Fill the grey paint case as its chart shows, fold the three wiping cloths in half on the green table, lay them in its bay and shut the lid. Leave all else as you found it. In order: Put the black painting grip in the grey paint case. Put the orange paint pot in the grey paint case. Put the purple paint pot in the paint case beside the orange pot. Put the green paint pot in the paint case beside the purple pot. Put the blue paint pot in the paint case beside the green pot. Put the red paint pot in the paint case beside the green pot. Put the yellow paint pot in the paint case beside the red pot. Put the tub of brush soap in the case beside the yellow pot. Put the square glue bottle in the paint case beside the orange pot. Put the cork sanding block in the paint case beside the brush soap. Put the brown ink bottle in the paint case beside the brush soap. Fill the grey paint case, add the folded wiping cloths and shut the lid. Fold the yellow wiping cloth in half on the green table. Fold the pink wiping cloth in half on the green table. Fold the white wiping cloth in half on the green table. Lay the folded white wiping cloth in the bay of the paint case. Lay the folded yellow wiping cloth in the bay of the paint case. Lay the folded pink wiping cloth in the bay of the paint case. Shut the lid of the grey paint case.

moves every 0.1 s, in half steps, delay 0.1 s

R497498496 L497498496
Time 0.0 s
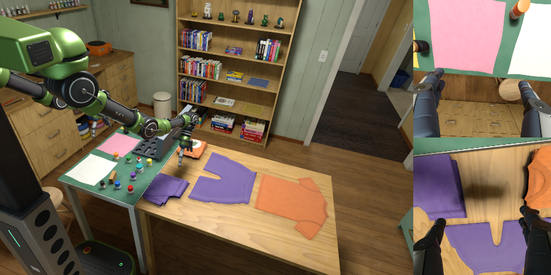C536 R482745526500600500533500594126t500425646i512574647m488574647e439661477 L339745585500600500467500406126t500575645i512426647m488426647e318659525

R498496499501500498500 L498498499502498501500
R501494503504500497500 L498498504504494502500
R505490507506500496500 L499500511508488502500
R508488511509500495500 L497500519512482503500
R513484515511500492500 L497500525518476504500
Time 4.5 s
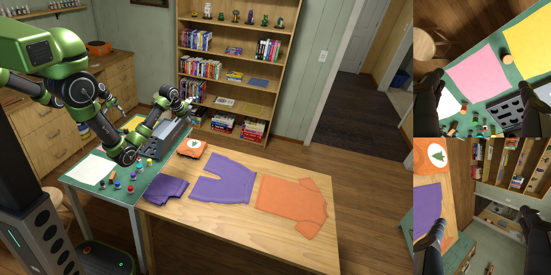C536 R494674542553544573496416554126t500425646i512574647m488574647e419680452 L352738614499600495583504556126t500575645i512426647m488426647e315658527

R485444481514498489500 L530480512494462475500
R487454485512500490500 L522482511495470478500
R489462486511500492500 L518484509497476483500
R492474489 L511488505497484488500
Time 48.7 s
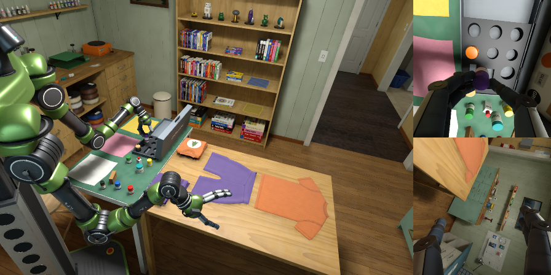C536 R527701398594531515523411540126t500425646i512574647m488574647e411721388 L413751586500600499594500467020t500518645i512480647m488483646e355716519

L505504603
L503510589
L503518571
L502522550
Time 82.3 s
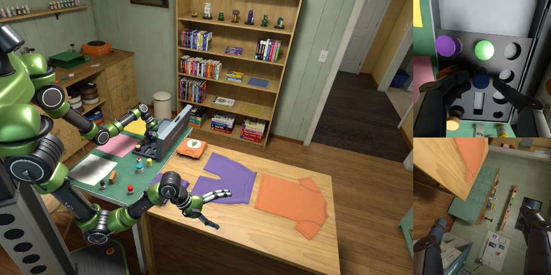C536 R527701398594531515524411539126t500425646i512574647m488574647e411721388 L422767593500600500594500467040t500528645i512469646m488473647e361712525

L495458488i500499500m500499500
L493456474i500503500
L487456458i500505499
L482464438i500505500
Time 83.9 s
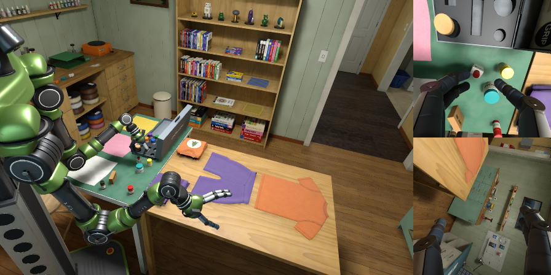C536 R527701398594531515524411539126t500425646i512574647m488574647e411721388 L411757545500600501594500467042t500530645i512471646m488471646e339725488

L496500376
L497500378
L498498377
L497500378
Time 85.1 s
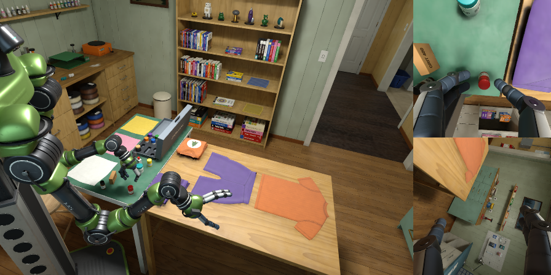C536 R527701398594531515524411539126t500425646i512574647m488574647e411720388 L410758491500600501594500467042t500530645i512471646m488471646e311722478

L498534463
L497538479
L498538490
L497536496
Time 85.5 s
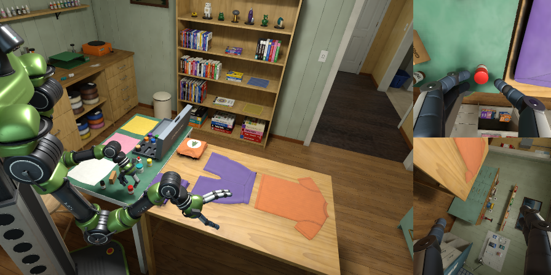C536 R527701398594531515524411539126t500425646i512574647m488574647e411720388 L410764483500600500594500467042t500530645i512471646m488471646e309721481

L498530499
L498520499
hold
L497504501
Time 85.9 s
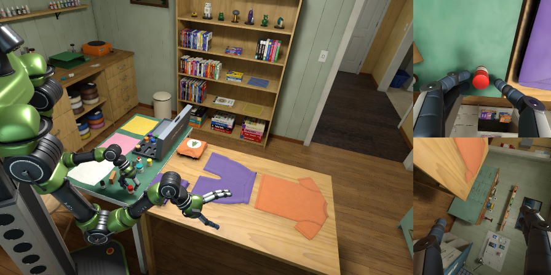C536 R527701398594531515524411539126t500425646i512574647m488574647e411720388 L410768483500600500594500467042t500530645i512471646m488471646e308721481

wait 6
L497500501
hold
hold
Lt500496500i500504500m500504500
Lt500495500i500505500
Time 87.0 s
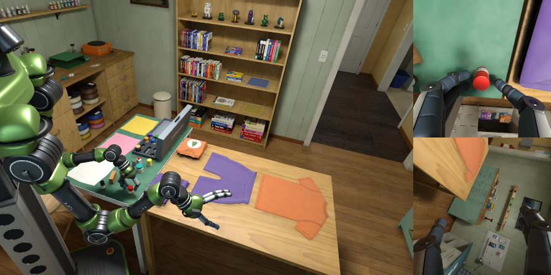C536 R527701398594531515524411539126t500425646i512574647m488574647e411720388 L410769483500600500594500467042t500530645i512471646m488471646e308721481

Lt500495500i500505500m500504500
Lt500495500i500505500m500504500
Lt500495500i500505500m500504500
Lt500495500i500505500m500504500
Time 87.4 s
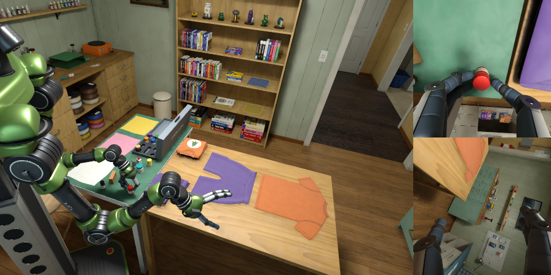C536 R527701398594531515524411539126t500425646i512574647m488574647e411720388 L410769483500600500594500467031t500524645i512476646m488476646e308721481

Lt500495500i500505500m500504500
Lt500495500i500505500m500504500
Lt500501500i500499500m500504500
Lm500504501
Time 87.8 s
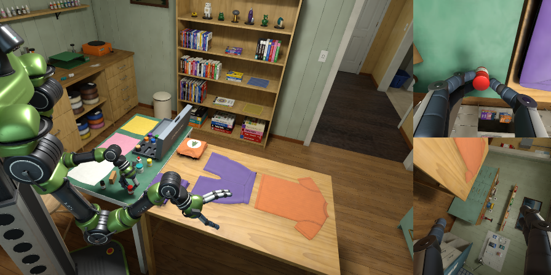C536 R527701398594531515524411539126t500425646i512574647m488574647e411720388 L410769483500600500594500467022t500520646i512480647m488481646e308721481

Lt500496499i500503499m500501500
Lt500491497i500507498m500502498
Lm500502498
Lt500492497i500507498m500504498
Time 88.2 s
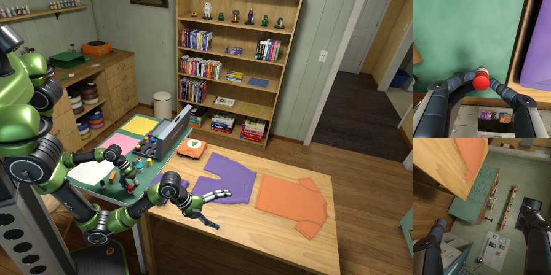C536 R527701398594531515524411539126t500425646i512574647m488574647e411720388 L410769483500600500594500467022t500519645i512480647m488481647e308721481

Li500508498m500506499
hold
hold
L498488499t500492498m500506498
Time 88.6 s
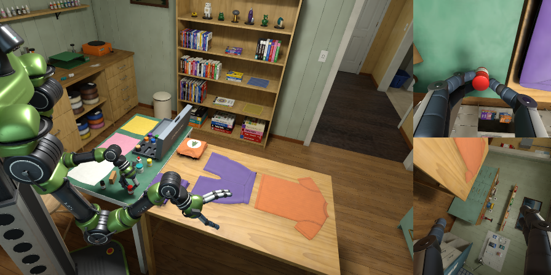C536 R527701398594531515524411539126t500425646i512574647m488574647e411720388 L410769483500600500594500467020t500518645i512480647m488482646e308721481

L498478499i500509498
L500464500
L497456501t500491497i500509497
L499448502
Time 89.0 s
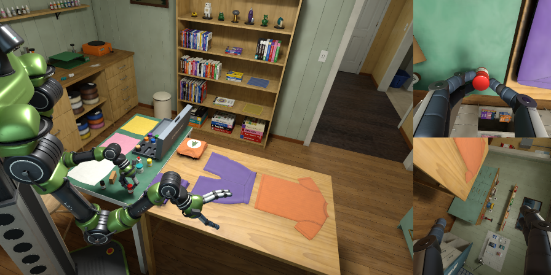C536 R527701398594531515524411539126t500425646i512574647m488574647e411720388 L410765483500600500594500467020t500519645i512481647m488482646e308721481

L498444504m500506498
L498444513
L499448524t500490497
L498456546i500509497m500507498
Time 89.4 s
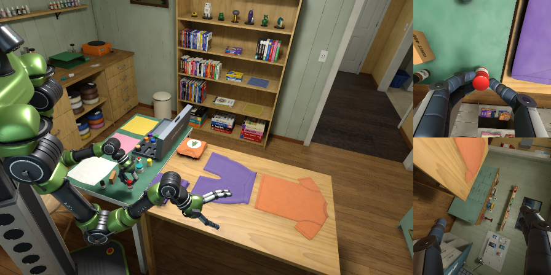C536 R527701398594531515524411539126t500425646i512574647m488574647e411720388 L410757484500600500594500467020t500519645i512481647m488482646e309721481

L499466566
L498478586i500510497
L499486602
L500492614
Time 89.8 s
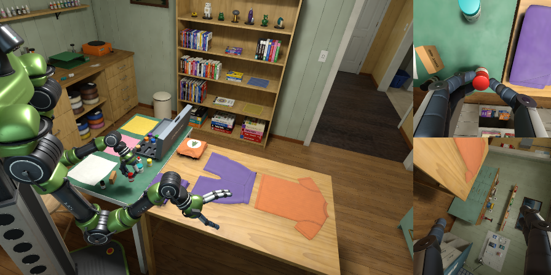C536 R527701398594531515524411539126t500425646i512574647m488574647e411720388 L410753492500600500594500467020t500518645i512481647m488482646e313722478

L499496620
L499496624
L499498624
L498498626
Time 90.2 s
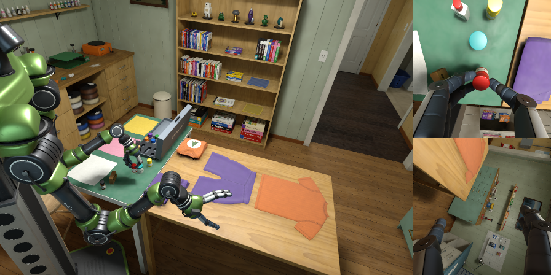C536 R527701398594531515524411539126t500425646i512574647m488574647e411720388 L411752512500600500594499467020t500518645i512481647m488482646e322724476

L498498623
L498498623
L498498623
L501498625
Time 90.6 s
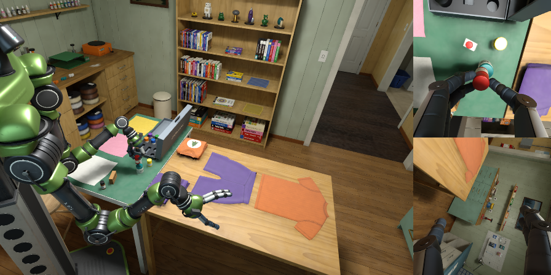C536 R527701398594531515524411539126t500425646i512574647m488574647e411720388 L411752531500600500594499467020t500518645i512481647m488482646e333725481

L504498624
L511498623
L516498621
L527496618
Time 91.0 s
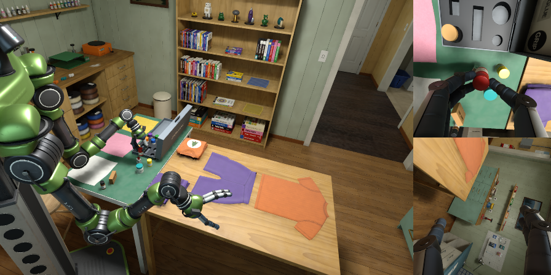C536 R527701398594531515524411539126t500425646i512574647m488574647e411721388 L412752550500600500594500467020t500518645i512481647m488482646e342724491

L535496615
L543496612
L548498610
L556498608
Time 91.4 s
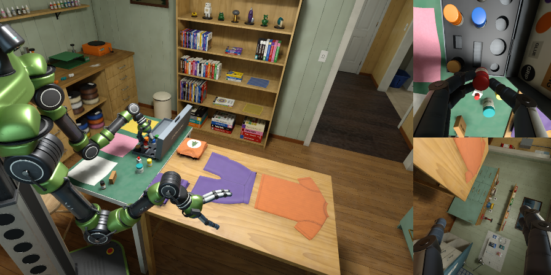C536 R527701398594531515524411540126t500425646i512574647m488574647e411721388 L417752568500600499594500467020t500518645i512481647m488482646e351721505

L563498604
L567496600
L566498597
L564500592
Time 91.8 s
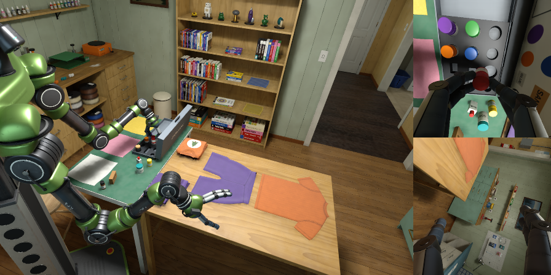C536 R527701398594531515523411540126t500425646i512574647m488574647e411721388 L426752582500600499594500467020t500518645i512481647m488482646e360714519

L559504584
L551510569
L540516555
L526520537
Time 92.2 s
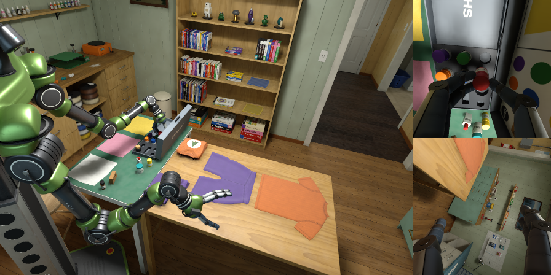C536 R527701398594531515523411540126t500425646i512574647m488574647e411721388 L436753597500600499594500467020t500518645i512481647m488482646e369705532

L517520524
L507514512
hold
hold
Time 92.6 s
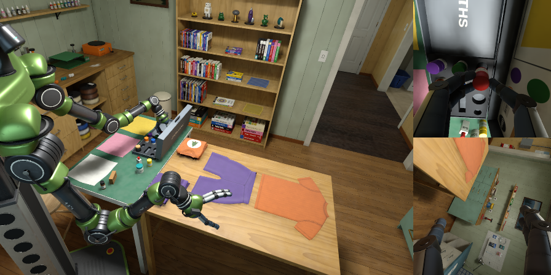C536 R527701398594531515523411540126t500425646i512574647m488574647e411721388 L439756601500600500594500467020t500518645i512481647m488482646e372700536

hold
L499498497
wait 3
L499496497
hold
hold
L499502497
L499508497
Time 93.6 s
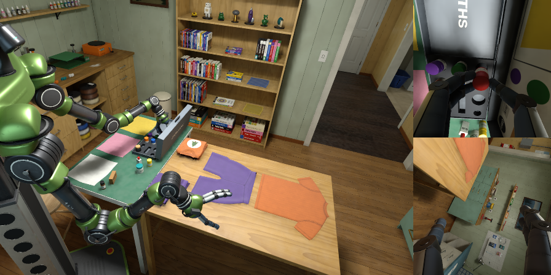C536 R527701398594531515523411540126t500425646i512574647m488574647e411721388 L439756601500600500594500467020t500518645i512481647m488482646e373699536

L499514497
L499516497
L499518497i500511496m500508497
L498518499
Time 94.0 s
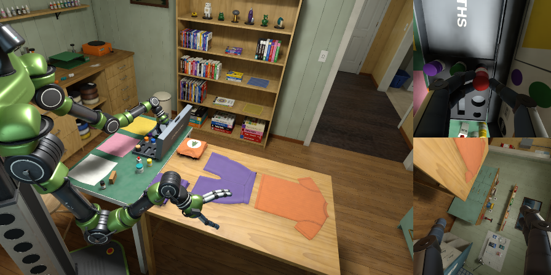C536 R527701398594531515523411540126t500425646i512574647m488574647e411721388 L439758601500600500594500467020t500518645i512481647m488482646e373699536

L498518499
L498516499
L499516497
L499514497
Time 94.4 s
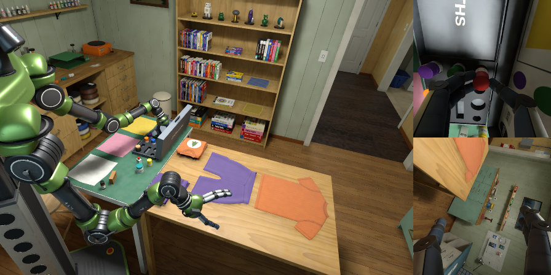C536 R527701398594531515523411540126t500425646i512574647m488574647e411721388 L440761601500600500594500467020t500519645i512481647m488482646e373699537

L499514497
L499514497
L499516497
L498516499
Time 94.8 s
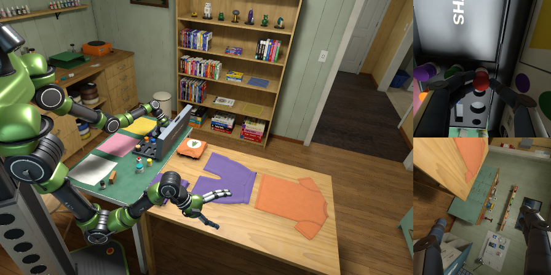C536 R527701398594531515523411540126t500425646i512574647m488574647e411721388 L440764601500600500594500467020t500519645i512481647m488482646e373699537

L498514499
L498512499
hold
hold
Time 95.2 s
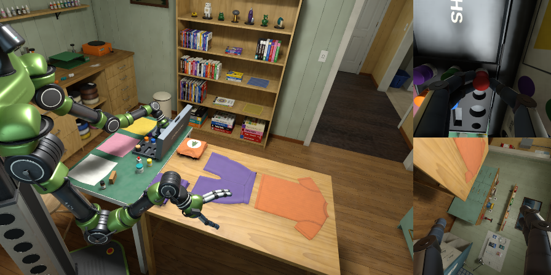C536 R527701398594531515523411540126t500425646i512574647m488574647e411721388 L440767601500600500594500467020t500519645i512481647m488482646e373698537

hold
hold
Lt500495499i500505499m500503499
Lt500500501i500501500m500501500
Lt500501500i500498500m500498500
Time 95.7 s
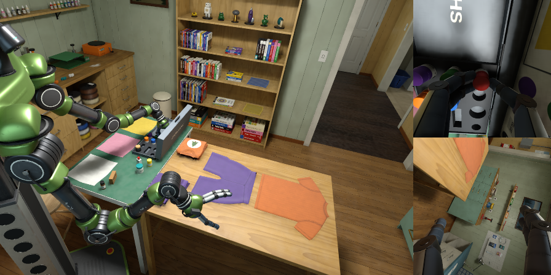C536 R527701398594531515523411540126t500425646i512574647m488574647e411721388 L440767601500600500594500467021t500519646i512481647m488482646e373698537

L499498497t500502499i500497500m500497500
Lt500503499i500496500m500496500
Lt500504500m500496500
Lm500498500
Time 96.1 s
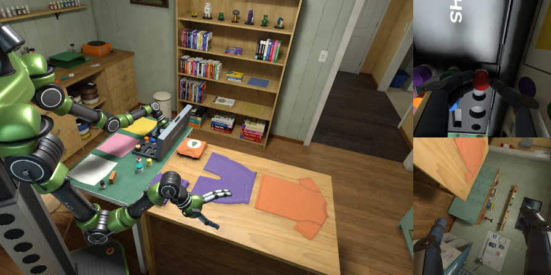C536 R527701398594531515524411540126t500425646i512574647m488574647e411721388 L440767601500600500594500467027t500522645i512477647m488479646e373698537

Lt500502500m500499500
Lm500499500
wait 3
L496486498t500504500i500496500m500495500
L497476496
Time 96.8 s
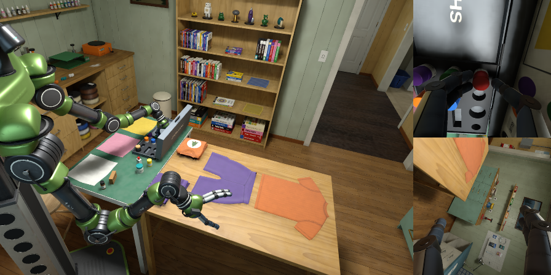C536 R527701398594531515523411540126t500425646i512574647m488574647e411721388 L440767601500600500594500467032t500525645i512476647m488476646e373698537

L495464493
L491458487m500499500
L483456476
L475458461
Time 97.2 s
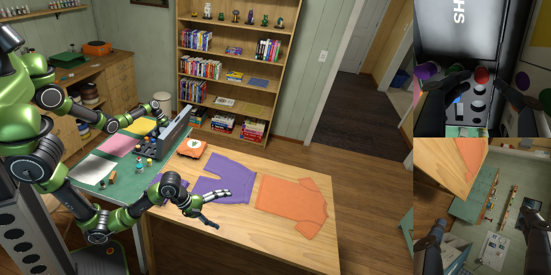C536 R527701398594531515523411540126t500425646i512574647m488574647e411721388 L439762600500600500594500467040t500529646i512473647m488472646e372700536

L461468443500498500500
L450476424500496500500
L441486411500494500500
L436492402499494502500
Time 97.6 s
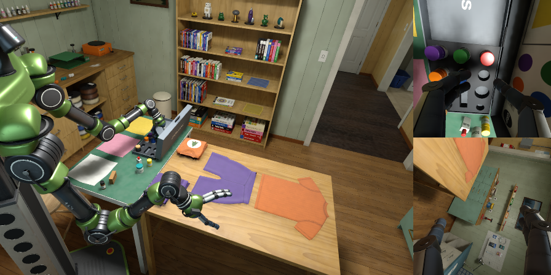C536 R527701398594531515524411540126t500425646i512574647m488574647e411721388 L433758592501600501595500468040t500529646i512472647m488472646e367707529

L434496399499494502500
L433498396499494502500
L436498393500494500500
L440498391500494500500
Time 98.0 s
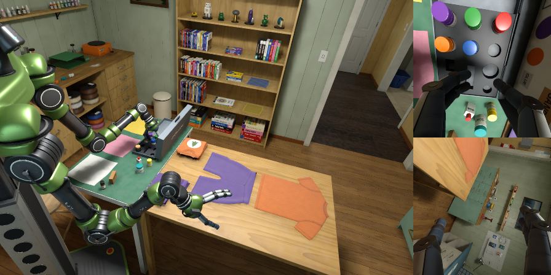C536 R527701398594531515524411540126t500425646i512574647m488574647e411721388 L425757579500600501596500471040t500529646i512472647m488472646e358717515

L445498389500494500500
L454500389497494501500
L473500391497494501500
L495500397497494501500
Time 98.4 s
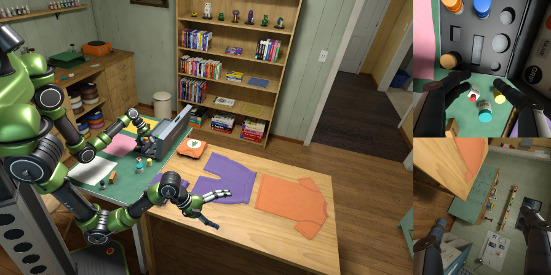C536 R527701398594531515523411539126t500425646i512574647m488574647e411721388 L416757560500600501597500474040t500529646i512472647m488472646e348723500

L520502409500492500500
L538506423
L548514439
L550520453500498500500
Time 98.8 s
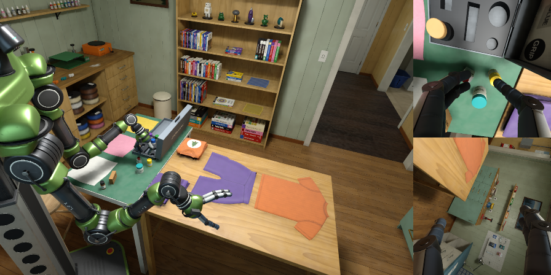C536 R527701398594531515524411539126t500425646i512574647m488574647e411721388 L419757547500600501597500478040t500529646i512472647m488472646e343724491

L540530468498498499500
L528534478
L515538487
L507538495
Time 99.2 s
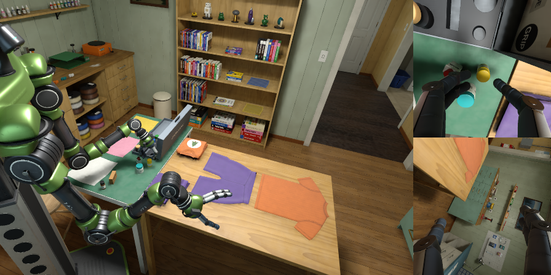C536 R527701398594531515524411539126t500425646i512574647m488574647e411720388 L425762542500600500598500479040t500529646i512472647m488472646e343724490

L501536498
L498530499
L498520499
hold
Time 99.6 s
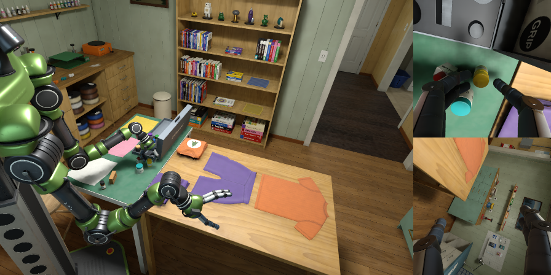C536 R527701398594531515524411539126t500425646i512574647m488574647e411721388 L425767541500600500598500479040t500529646i512472647m488472646e343724490

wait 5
L497500501
hold
hold
hold
Lt500496500i500505500m500504500
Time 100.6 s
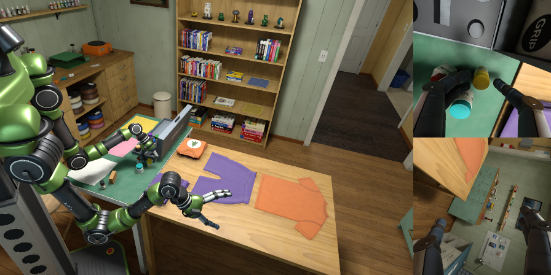C536 R527701398594531515524411539126t500425646i512574647m488574647e411721388 L425768541500600500598500479040t500529646i512472647m488472646e343724490

Lt500495500i500506500m500505500
Lt500495500i500506500
Lt500495500i500506499m500505500
Lt500495500i500506499m500505500
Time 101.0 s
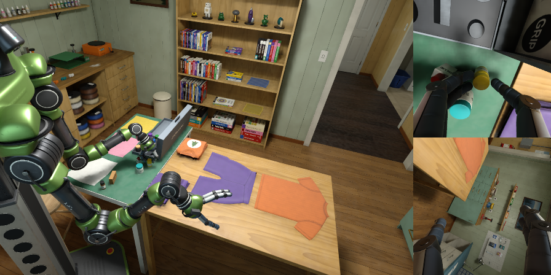C536 R527701398594531515524411539126t500425646i512574647m488574647e411721388 L425768541500600500598500479029t500524646i512478647m488477646e343724490

Lt500495500i500506500
Lt500499500i500501500m500505500
Li500499500m500504500
Li500500499m500505500
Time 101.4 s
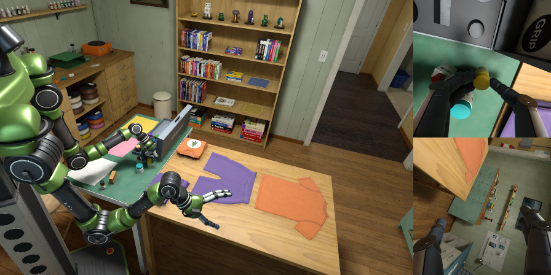C536 R527701398594531515524411539126t500425646i512574647m488574647e411721388 L425768541500600500598500479023t500521646i512481647m488482647e343724490

Lt500497499i500503499m500501500
Lt500492498i500506499m500503499
Lt500490497i500507498m500504498
Lt500492497m500505498
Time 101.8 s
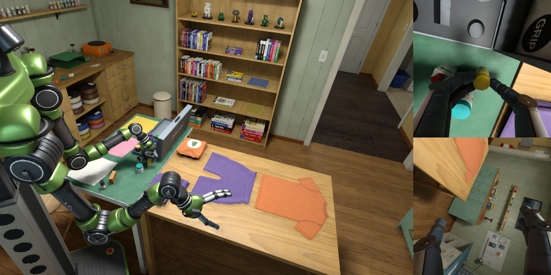C536 R527701398594531515524411539126t500425646i512574647m488574647e411721388 L425768541500600500598500479021t500520646i512481647m488483647e343724490

Lt500492497i500508498m500506498
hold
Lm500507498
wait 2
L498490499t500491497i500509497
L498480499
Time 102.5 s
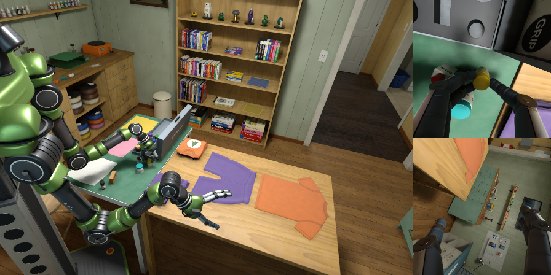C536 R527701398594531515524411539126t500425646i512574647m488574647e411721388 L425768541500600500598500479020t500519645i512481647m488483646e343724490

L498466499
L499456502m500507497
L497450501m500508497
L497446501
